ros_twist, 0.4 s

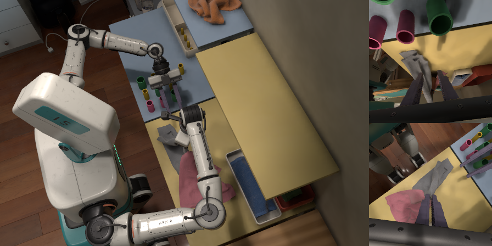R 386 27 187, -9 18 -98, 71 70 6, 7. L 400 209 97, -2 -76 -65, 100 -3 -1, 40. Base. Camera 267 -600 1515, 9 46 -88, 93 -35 -9

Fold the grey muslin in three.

right_twist: {linear: {x: 0.010, y: -0.004, z: 0.097}, angular: {x: 0.08, y: 0.06, z: -0.33}}
right_gripper: {position: 0.007}
left_twist: {linear: {x: 0.004, y: 0.000, z: -0.001}, angular: {x: -0.05, y: -0.01, z: 0.00}}
left_gripper: {position: 0.040}
cmd_vel: {linear: {x: 0.000, y: 0.000}, angular: {z: 0.000}}
